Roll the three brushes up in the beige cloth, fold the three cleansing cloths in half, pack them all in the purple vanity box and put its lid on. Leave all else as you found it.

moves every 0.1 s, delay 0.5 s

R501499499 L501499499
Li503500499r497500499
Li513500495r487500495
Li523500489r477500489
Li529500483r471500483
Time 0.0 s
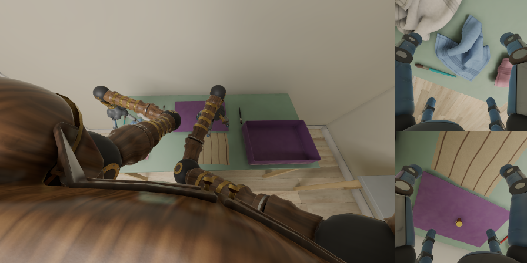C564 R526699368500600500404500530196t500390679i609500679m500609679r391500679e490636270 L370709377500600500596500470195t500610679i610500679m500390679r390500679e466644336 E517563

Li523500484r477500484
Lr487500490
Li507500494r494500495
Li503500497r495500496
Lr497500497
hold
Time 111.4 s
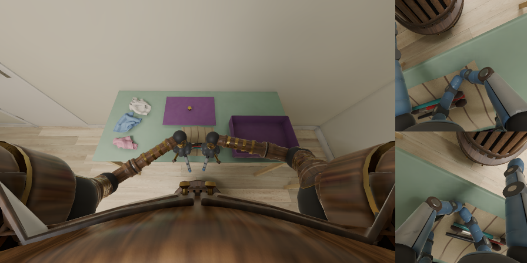C563 R521743328500600500406500535000t500490675i623500675m500507673r384500677e616648291 L474743330500600500406500467000t500510678i644500659m500491678r356500659e393663265 E500562

Lt500487492i494500505m500518491r507500506
Lt500483488i492500506m500524486
Lt500483489i492500506r508500506
Li492500506r508500506
Li492500505r508500506
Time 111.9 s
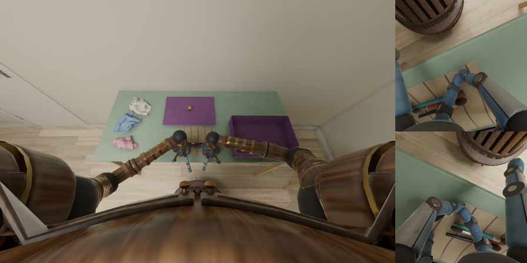C563 R521743328500600500406500535000t500490675i623500675m500507673r384500677e615648291 L474742330500600500406500467000t500508682i646500658m500494682r354500657e393663265 E500562

Li492500505r508500505
L499502499t500475483i492500505m500535477r508500505
L499499499t500468477i494500504m500544466r508500505
L499496499t500467476i494500504m500545465r508500505
L499493499i493500504r508500504
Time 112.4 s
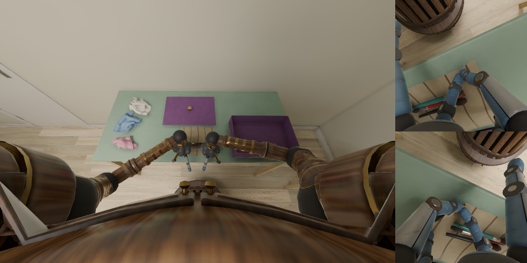C563 R521743328500600500406500535000t500490675i623500675m500507673r384500677e615648291 L474742330500600500406500467000t500509681i637500665m500495681r363500665e393663265 E500562

L499494499t500471480i498500501m499539471r503500501
Lt500485489i510500494m499520486r489500493e502501497
L499499499t500500497i516500490m499498496r483500490
Lt500504498i520500486m500488500r484500489
Lt500502499i515500489m500489501r486500489
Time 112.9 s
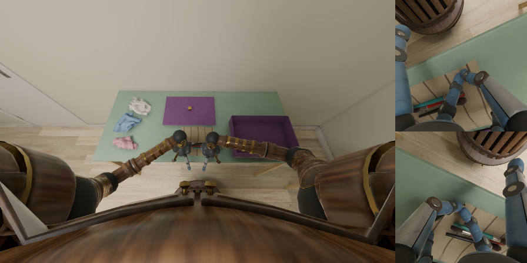C563 R521743328500600500406500535000t500490675i623500675m500507673r384500677e616648291 L474741330500600500406500467000t500509681i626500672m501497681r375500673e393663265 E500562

Lt500502500i509500493m500495500r489500491
Lr494500495
Lt500499500m500502498r497500498
Lt500503500m500498499
hold
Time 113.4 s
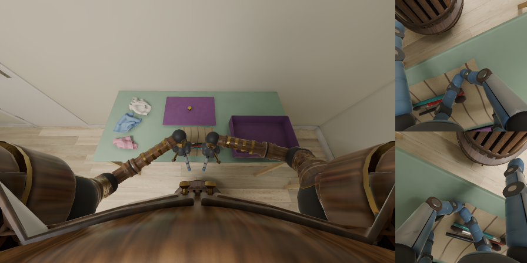C563 R521743328500600500406500535000t500490675i623500675m500507673r384500677e616648291 L474740330500600500406500467000t500510679i637500664m500493679r365500666e393663265 E500562

hold
hold
L499500499t500502500m500497500
Lt500502500
hold
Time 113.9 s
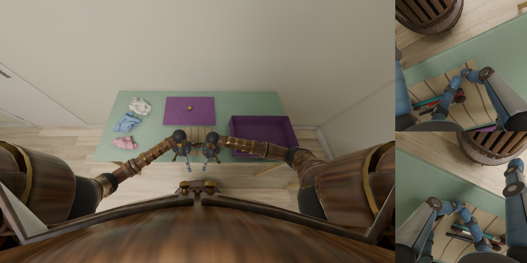C563 R521743328500600500406500535000t500490675i623500675m500507673r384500677e616648291 L474740330500600500406500467006t500513679i646500658m500487679r354500658e393663264 E500562

hold
L499499499t500503500m500497500
hold
hold
hold
L499500498t500503500m500497500
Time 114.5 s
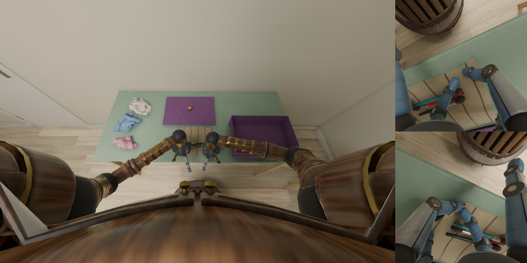C563 R521743328500600500406500535000t500490675i623500675m500507673r384500677e616648291 L473740330500600500406500467014t500517679i646500658m500483679r354500658e393663264 E500562

hold
Lt500502500
hold
Lt500502500m500497500
L499499499
Lt500502500
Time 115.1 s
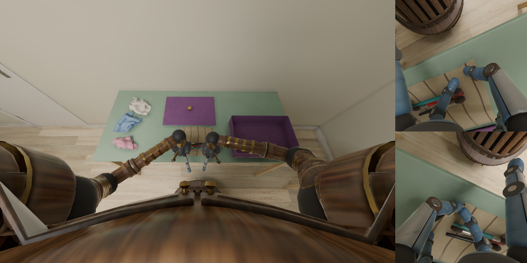C563 R521743328500600500406500535000t500490675i623500675m500507673r384500677e616648291 L473740330500600500406500467020t500520679i646500658m500480678r354500658e392663264 E500562

hold
Lt500503500m500497500
L499500499
hold
Lt500501500
Lt500503500m500497500
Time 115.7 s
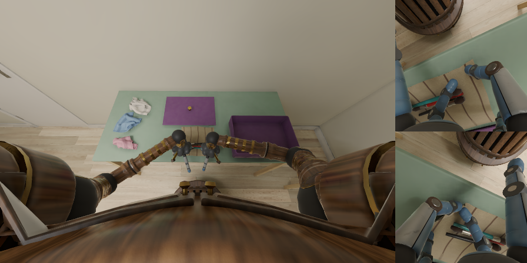C563 R521743328500600500406500535000t500490675i623500675m500507673r384500677e616648291 L473740330500600500406500467029t500524679i646500658m500476678r354500658e392662264 E500562

L499499499
hold
hold
Lt500502500m500497500
hold
L499500499t500502500
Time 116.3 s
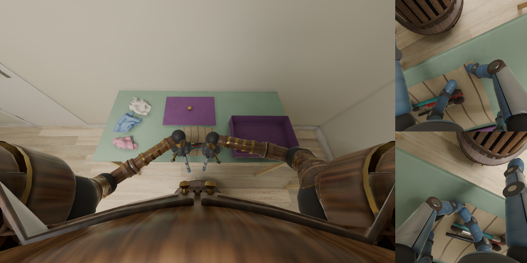C563 R521743328500600500406500535000t500490675i623500675m500507673r384500677e616648291 L473740330500600500406500467036t500528679i646500658m500472678r354500658e392662264 E500562

L499502499
L500503499
L500504499
L500504499
L500505499
L500504499
L500503499
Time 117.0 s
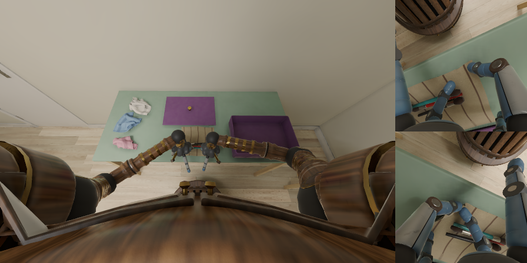C563 R521743328500600500406500535000t500490675i623500675m500507673r384500677e616648291 L472740330500600500406500467044t500532679i646500658m500468678r354500658e391662264 E500562

L500503499m500500501
Lm499500500
Lt500497499i497500503m500505498r503500502
Lt500494498i493500506m500508497r507500506
Li493500506r508500506
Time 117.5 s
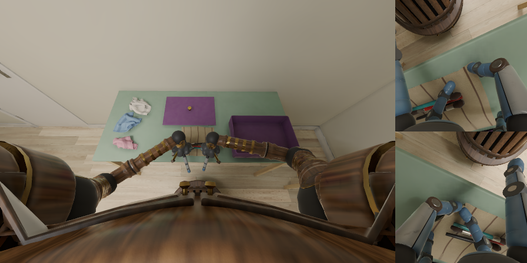C563 R521743328500600500406500535000t500490675i623500675m500507673r384500677e616648291 L472743330500600500406500467044t500531678i646500658m500468678r354500658e392662264 E500562

Lt500497499i492500506m500506498r508500506
Lt500496498i492500506m500507497r508500506
Lt500496498i492500506m500507497r508500505
Lt500494498i492500505m500509496r508500505
L500500499i492500505r508500505
Lt500496499i493500504m500505498r508500505
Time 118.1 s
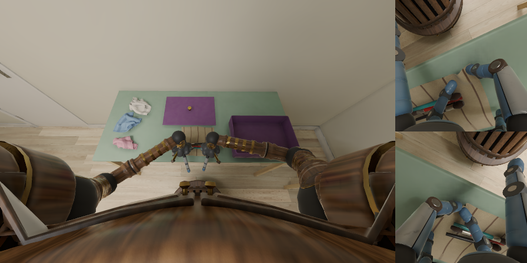C563 R521743328500600500406500535000t500490675i623500675m500507673r384500677e615648291 L472743330499600500406499467031t500526676i641500662m500475676r360500662e392662264 E500562

Lt500497499i492500504m500504499r509500505
Lt500497499r509500504
Lt500497500i494500503m500503500r507500503
Lt500497500i494500503m500503499
Lt500497500m500504499
